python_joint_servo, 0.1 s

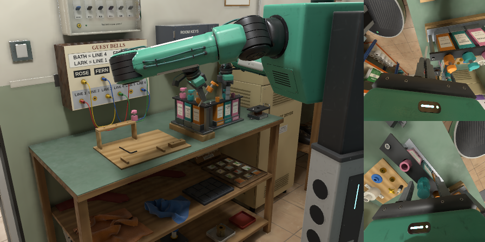R joints 57 3 -55 68 -134 103 150, 664 11 160, -1 0 -100, -98 19 1, 58. L joints 58 68 -71 125 -96 63 142, 467 233 220, 11 -43 -89, 99 1 12, 5. Torso joints 750. Base. Camera -809 821 594, 88 -33 -32, -36 -93 -2
right.servo_j([0.994, 0.057, -0.956, 1.193, -2.334, 1.800, 2.623])
right.gripper.move(0.058)
left.servo_j([1.006, 1.192, -1.231, 2.190, -1.678, 1.097, 2.481])
left.gripper.move(0.005)
torso.move(0.750)
base.move(0.000, 0.000, 0.000)

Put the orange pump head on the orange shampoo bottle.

right.servo_j([1.002, 0.059, -0.969, 1.189, -2.320, 1.795, 2.559])
left.servo_j([1.004, 1.194, -1.231, 2.192, -1.678, 1.095, 2.479])
left.gripper.move(0.000)
